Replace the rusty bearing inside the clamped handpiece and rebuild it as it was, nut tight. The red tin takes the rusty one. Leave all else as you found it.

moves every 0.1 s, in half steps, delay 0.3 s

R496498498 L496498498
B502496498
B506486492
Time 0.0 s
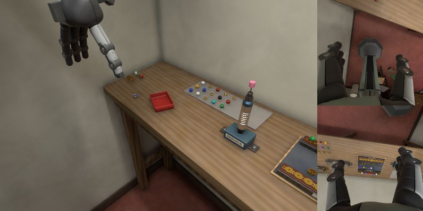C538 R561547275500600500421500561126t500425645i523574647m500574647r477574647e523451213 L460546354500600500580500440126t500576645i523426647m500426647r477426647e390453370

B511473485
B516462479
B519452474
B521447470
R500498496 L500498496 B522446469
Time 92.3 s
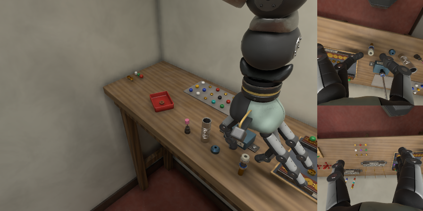C538 R607547231500600500433499574126t500425645i523574647m500574647r477574647e559450176 L542588321505600496427507568037t500531645i523397629m500476646r477397629e475486351

Lt500496500m500498501r500499499
L496506500t500495500i500497498m500500501
L496518500t500495500
L498540500t500497500i500497497m500505499r500501501
L498558500t500500501i500498498m500501500
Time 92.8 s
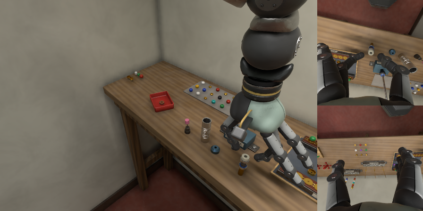C538 R607547231500600500433499574126t500425645i523574647m500574647r477574647e559450176 L542587321505600496427507568032t500528645i523402633m500478646r477398629e475486351

L498560500t500499500
L498548500
L498532500
L496520500
L496508500
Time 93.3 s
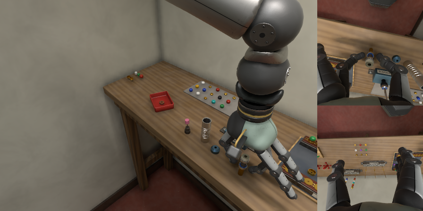C538 R607547231500600500433499574126t500425645i523574647m500574647r477574647e559450176 L542599322505600496427506568026t500524645i523398630m500480647r477398629e477493350

hold
hold
L496496500t500498500m500503500
Lt500495500m500505500
Lm500505500
Lt500495500m500505500
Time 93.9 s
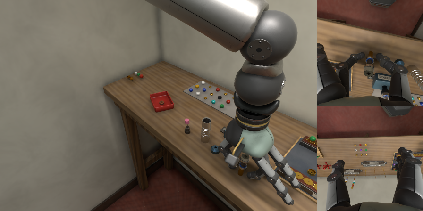C538 R607547231500600501433499574126t500425645i523574647m500574647r477574647e559450176 L542605321505600496427507568026t500523645i523398629m500479647r477398629e478497349

Lt500495500m500505500
L498498500t500495500m500505500
Lt500495500m500505500
Lt500495500m500506500
Lt500499500m500502499
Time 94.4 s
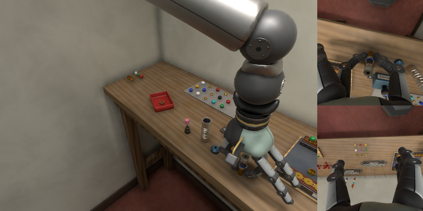C538 R607547231500600500433499574126t500425645i523574647m500574647r477574647e559450176 L542604322505600496427507568013t500517645i523398629m500486647r477398629e478497349

Lt500496498i500501501m500507496r500501501
Lt500493497i500506505m500512494r500506505
Lt500491496m500515493
Li500506505m500514494r500506505
Lt500491496i500506505r500506505
